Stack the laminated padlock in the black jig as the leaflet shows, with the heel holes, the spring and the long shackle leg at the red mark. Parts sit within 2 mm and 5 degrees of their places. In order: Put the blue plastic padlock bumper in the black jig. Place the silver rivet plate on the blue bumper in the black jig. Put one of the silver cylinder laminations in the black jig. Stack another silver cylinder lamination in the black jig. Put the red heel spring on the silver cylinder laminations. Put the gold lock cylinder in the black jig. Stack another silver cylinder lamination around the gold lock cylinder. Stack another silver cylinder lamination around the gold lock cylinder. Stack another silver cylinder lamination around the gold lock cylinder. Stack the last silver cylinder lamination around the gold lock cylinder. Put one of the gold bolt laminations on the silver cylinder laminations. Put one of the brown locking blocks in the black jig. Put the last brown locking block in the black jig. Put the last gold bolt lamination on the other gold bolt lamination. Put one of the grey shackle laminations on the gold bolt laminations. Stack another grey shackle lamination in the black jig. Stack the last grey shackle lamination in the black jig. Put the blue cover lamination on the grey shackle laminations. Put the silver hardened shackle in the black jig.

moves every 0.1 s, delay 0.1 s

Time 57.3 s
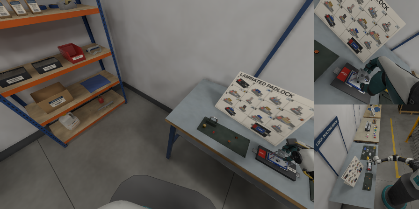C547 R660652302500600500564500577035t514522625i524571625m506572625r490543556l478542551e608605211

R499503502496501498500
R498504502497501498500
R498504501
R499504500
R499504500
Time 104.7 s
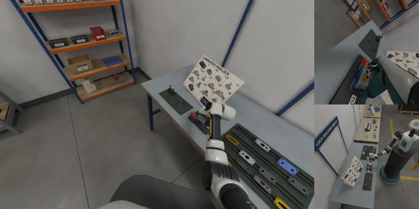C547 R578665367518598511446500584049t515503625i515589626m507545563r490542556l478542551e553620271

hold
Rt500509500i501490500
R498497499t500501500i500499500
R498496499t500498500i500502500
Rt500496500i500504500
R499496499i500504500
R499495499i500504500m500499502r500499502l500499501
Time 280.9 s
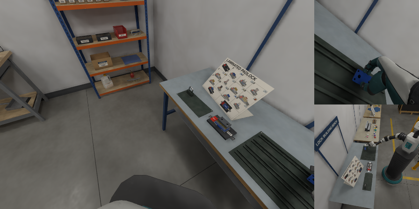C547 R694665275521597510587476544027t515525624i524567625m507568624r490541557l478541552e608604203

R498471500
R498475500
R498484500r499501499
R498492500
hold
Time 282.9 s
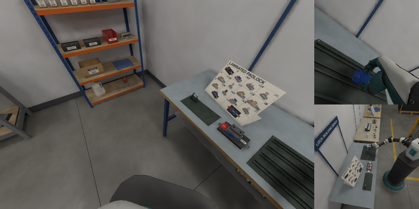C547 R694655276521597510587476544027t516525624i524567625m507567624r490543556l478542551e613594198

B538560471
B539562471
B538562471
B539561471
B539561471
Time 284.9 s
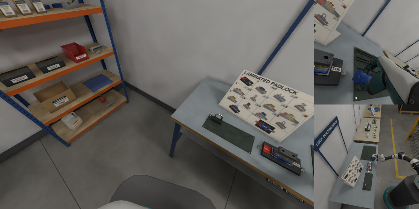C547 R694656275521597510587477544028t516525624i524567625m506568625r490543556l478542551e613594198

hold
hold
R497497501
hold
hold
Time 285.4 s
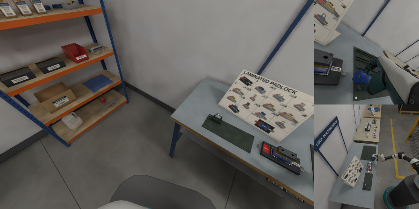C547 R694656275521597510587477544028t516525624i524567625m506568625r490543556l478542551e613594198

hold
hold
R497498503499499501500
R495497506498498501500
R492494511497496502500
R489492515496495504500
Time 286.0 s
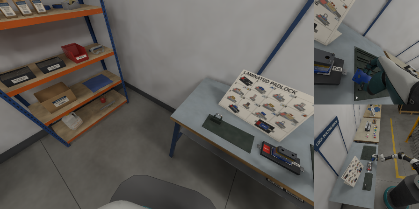C547 R693656277520598509586478546028t516525624i524567625m506568625r490543556l478542551e613595200

R487488520495494505500
R485486524494492506500
R483485530493490507500t502518495
R481487533492489509500
R479489535492488510500
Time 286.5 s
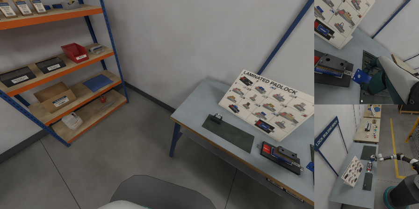C547 R686650289508600501580493559027t515525624i524567625m506568625r490543556l478542551e612599211

R479492534492488510500
R481496532493489509500
R483500528494491508500
R486502521496493506500
R489503517497494505500
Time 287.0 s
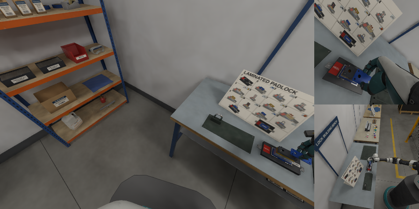C547 R676649304493599489567513573027t515525624i524567625m506568625r490543556l478542551e608604234

R492502511498496504500
R493501507499497503500
R496500503
hold
hold
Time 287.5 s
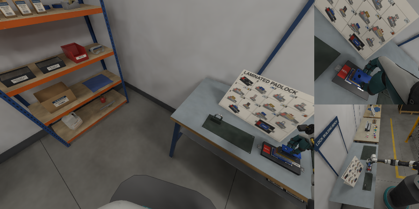C547 R673651309488598485562519576027t515525624i524567625m506568625r490543556l478542551e607604241

hold
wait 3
R499497497
hold
hold
hold
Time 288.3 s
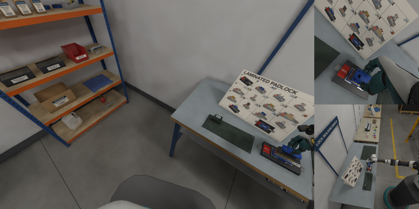C547 R673651308488598486562519576027t515525624i524567625m506568625r490543556l478542551e607604240

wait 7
R498499500500500498500
R498501500500501496500
R497503500500501496500
R498503500501501498500
R498504499
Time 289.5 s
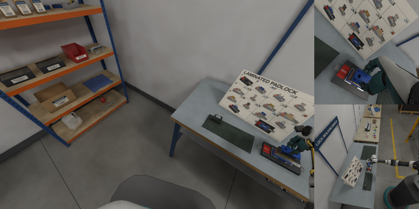C547 R673652309492599486563516576027t515525624i524567625m506568625r490543556l478542551e606606239

R499504499
R499504500
R499503500
R498502499
R498500499
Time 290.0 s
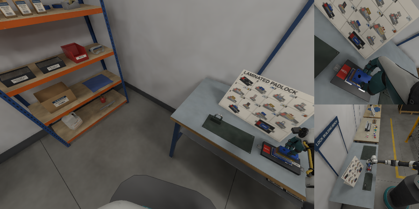C547 R673655309492599486564516575027t515525624i524567625m506568625r490543556l478542551e605607240

hold
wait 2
Rt501510498i499495499m500497499
R498497499t500501500i500499500m500499500
R498496499t500498500i500502500m500502500
R499495499t500496500i500504500m500504500
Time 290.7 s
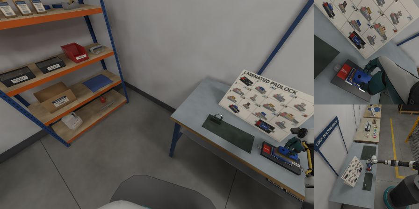C547 R673656309492599486564516575028t515525624i524567625m506568625r490543556l478542551e605607240

Rt500490500i500510500m500510500r500499502l500499501
R499495499t500490500i500511500m500510500r500497503l500498504
R498491499m500507500r500498506l501498506
R498487499m500503500r500500504l500500504
R498484500r500500503l501500502
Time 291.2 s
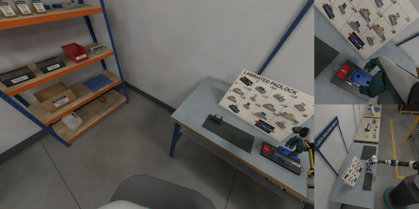C547 R673652309492599486564516575051t515514624i524580625m506580625r490541561l478540556e606606239

R499482499r500500502l500500502
R499482499r500500502
R499485499r500500502l500500502
R498491500r500500502
hold
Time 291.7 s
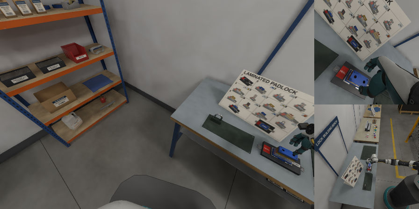C547 R673646309492599486564516575052t515513624i524580625m506580625r490541564l478540558e607605238

Rr500500501
Rl501499501
hold
R497498501t500512500i500488500m500488500
R494497503
R489497507t500511500i500489500m500489500
R484498512501500499500t500503500
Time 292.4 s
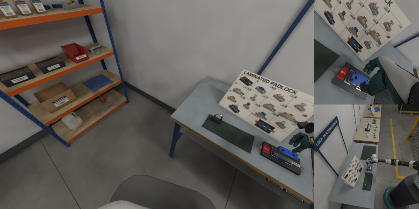C547 R672646310492599486564516575031t515523624i524569625m506569625r490541566l479539560e607605239

R477498518t500503500
R472498523502500499500t500501500i499498500m500499500
R466498529502500499500t501507498i499496499m500496499r500500499l500500499
R461498533502500498500t500502500i499500500m501500500r500500501l500501500
R457498535502499498500i500501500m500501500l500500501
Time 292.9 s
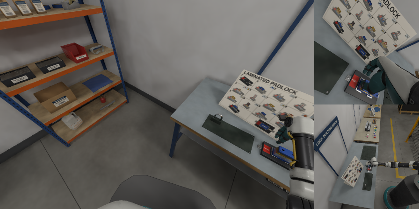C547 R658646322493599489564513576019t515529624i523564625m506564625r490541565l479539559e601610244

R455497537503499499500l500500501
R456498537502500499500t500499500
R456497537502500498500
R456498537503499498500
R455498537
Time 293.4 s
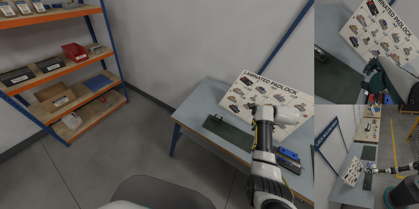C547 R636645341497600493564508577023t515528624i523565625m506566625r490541566l478539560e584616258

R456498536502500499500
R456497536503500498500
R458499534503500498500
R463501530502499499500
R469503525502499499500
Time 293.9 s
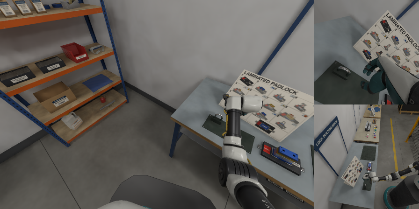C547 R614646362499600498563502577023t515528624i523565625m506566625r490541566l478539560e564615274

R475505521502500499500
R481505515
R486504510
R491503505
hold
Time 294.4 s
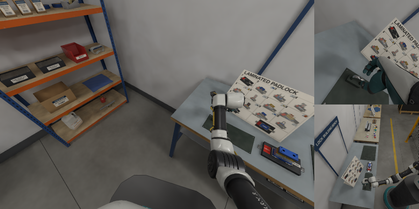C547 R605649369500600499563501577023t515528624i523565625m506566625r490541566l478539560e558613278

hold
hold
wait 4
R499501499
R499504498
R498508498501499500500
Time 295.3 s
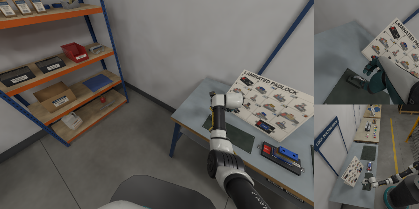C547 R605650369500600499563501577023t515528624i523565625m506566625r490541566l478539560e557613278

R498509498
R498509498
R499506499
R499502499
hold
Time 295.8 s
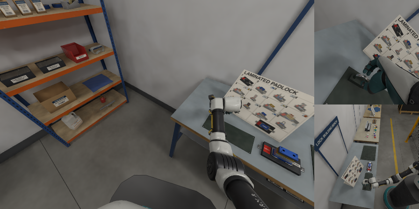C547 R605654369500600500563500578023t515528624i523565625m506566625r490541566l478539560e557614277

hold
Rt500505500i500496500m500495500
hold
Ri500495500m500495500
Rt500504500i500495500m500495500
Ri500495500m500495500
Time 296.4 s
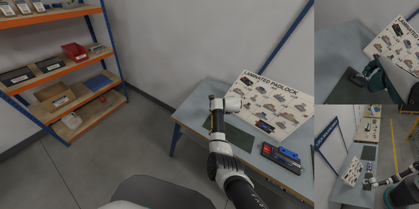C547 R605654369500600500563500578011t515533624i523560625m506559625r490541566l478539560e557614277

Rt500504500i500495500m500495500
Rt500499500i500495500m500497500
Rt500503499i500499499m500499499
Rt501509497i499498498m500497498r500500498l501500498
Rt501515495i499496498m500495497r500500497l501500497
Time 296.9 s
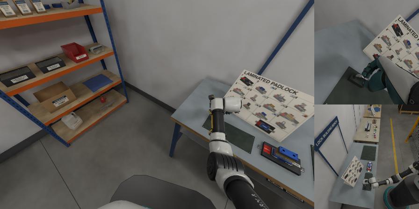C547 R605654369500600500563500578007t515534624i524556625m506556625r490541566l479539560e557614277

Rt501515495i499494498m500494497r500500497
Rt501513496i499493498m499494497r500500497l501500497
Rr500500497
Rr500500497l501500498
Rr500500497l500500498
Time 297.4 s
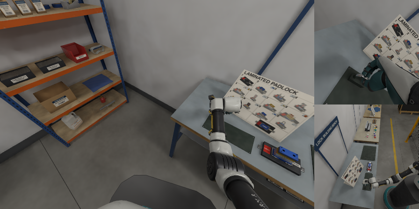C547 R605654369500600500563500578006t515536624i524556625m506556625r490540561l479539556e557614277

hold
Rr500501497l500500498
hold
R498494499
R498488499r500501498l500501499
R499481499
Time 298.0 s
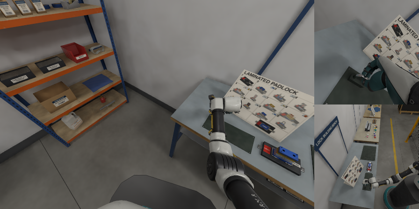C547 R604653369500600500563500578006t515536624i524556625m506556625r490541558l479539553e557614276

R499475500
R499474499r499501499l500501499
R500478498
R503485495
R508491491
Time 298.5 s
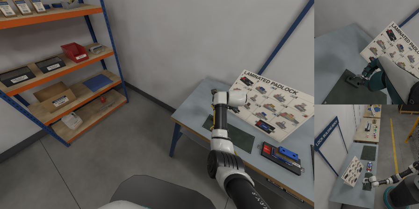C547 R605643368500600500563500578005t515536624i524556625m506556625r490542556l478541551e558613278

R514494486500500499500
R519495481
R524493476
R530491471
R534490468
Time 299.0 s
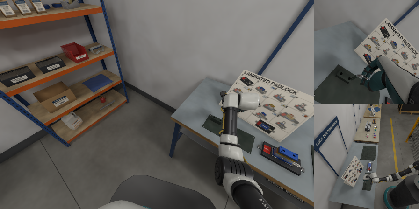C547 R615641359501600500563499578005t515536624i524556625m506556625r490542556l478541551e563616273

R537490465501500500500
R538490463
R540491462500501499500
R539490463500501499500
R539490463
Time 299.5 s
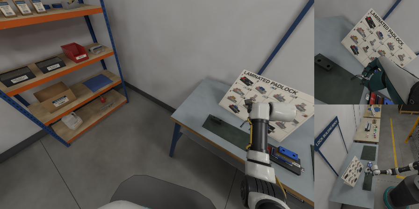C547 R637636339502600501563498577005t515536624i524556625m506556625r490542556l478541551e585618255

R539490463501500500500
R540490462
R539491463501500499500
R538492464
R535494466
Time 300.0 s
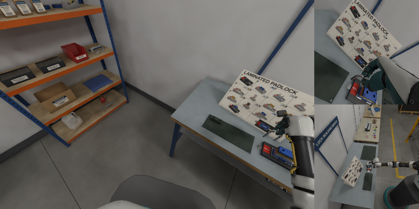C547 R657633321502600502563497577005t515536624i524556625m506556625r490542556l478541551e604610233

R531497470
R526501475
R521502479501500499500
R515502485
R510501489
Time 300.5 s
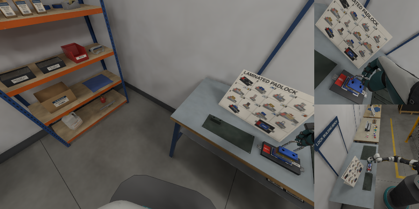C547 R671634309503600503563496577005t515536624i524556625m506556625r490542556l478541551e613600220

R505500494
R502499497
hold
hold
hold
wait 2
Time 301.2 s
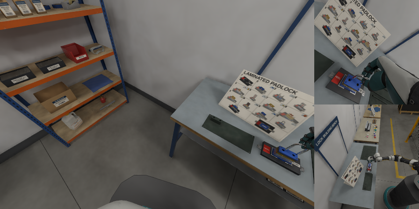C547 R673635307503600503563495577005t515536624i523556625m506556625r490543556l478542551e613599218

hold
Ri498492497r500501500l500501500
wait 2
R499498500500499501500
R499499501500498502500
R500500501500498502500
R499502501
R499503500
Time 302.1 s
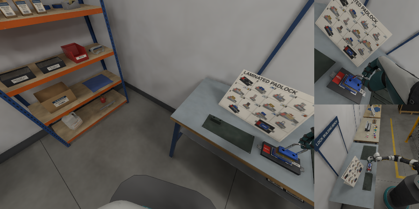C547 R673636308500600503561497579005t515536624i523556625m506556625r490543556l478542551e613599220

R499504499
R499504499
R498504499
R498504499
R498504500
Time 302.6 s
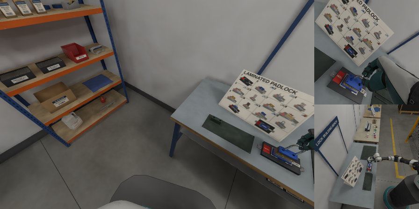C547 R673639307500600503561497579005t515536624i523556625m506556625r490543556l478542551e612600220

R499503500
R499503500
R499504500
R499504500
R499503499
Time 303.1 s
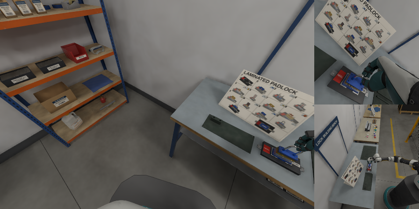C547 R673642308500600503561497579005t515536624i523556625m506556625r490543556l478542551e611602221

R498503499
R498504499
R499504500
R499504500
R498504500
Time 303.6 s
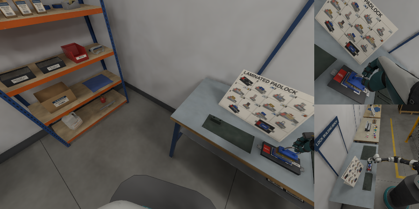C547 R673645307500600503562497579005t515536624i523556625m506556625r490543556l478542551e610603221

R498502500
hold
hold
R499498499
hold
Rt500509497i499494498m500496499
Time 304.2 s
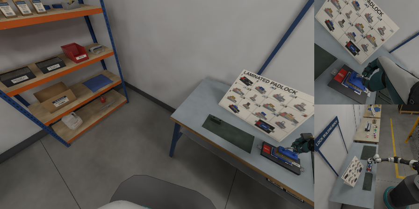C547 R673646307501600503561497579005t515536624i523556625m506556625r490543556l478542551e610604221

Rt500503499i500498499m500499499
R499496500t500499500i500501500m500501500
Rt500497500i500503500m500503500
R498496500t500495500i500505500m500505500
R498496499t500484500i500517500m500517500r500498503l501498502
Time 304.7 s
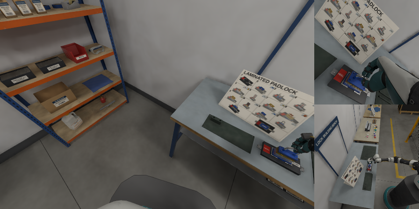C547 R673646308501600503561497579010t515533624i523558625m506559625r490543556l478542551e610604221

R499495499t500481500i500521500m500521500r500499503l500499503
R502494497r500498506l500499504
R505493495r500499504
R509490491l501498504
R513485488r500500502
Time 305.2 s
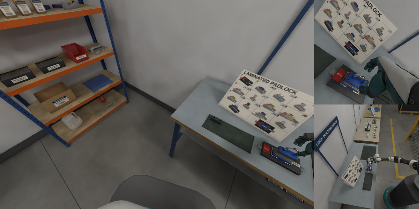C547 R675644306501600503561497579051t515514624i523580625m506580625r490541562l478540556e612601219

R518480484r500500502l501499503
R520478482r500500502
R522478480r500500502
R522481480
R519485483r500500501
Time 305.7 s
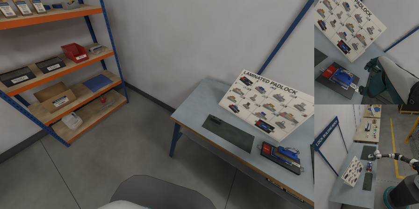C547 R685634298501600503561497579052t515513624i523580625m506580625r490541565l479539559e618589214

R516489486
R511493490
R506496493
R502498496
hold
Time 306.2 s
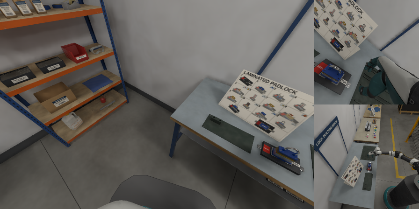C547 R692631292500600504561497579052t515513624i523580625m506580625r490541565l479539559e620585213

hold
hold
hold
hold
hold
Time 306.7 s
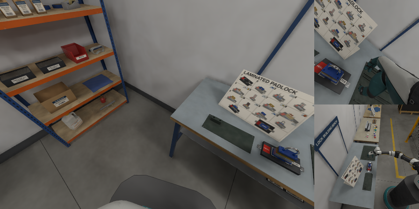C547 R692631292501600503561497579052t515513624i523580625m506580625r490541565l479539559e620585214

hold
hold
hold
hold
hold
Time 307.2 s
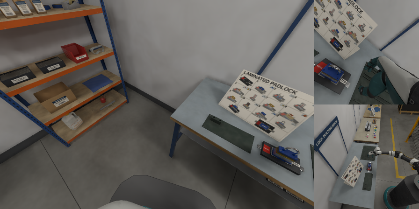C547 R692631292501600503561497579052t515513624i523580625m506580625r490541565l479539559e620585214

done
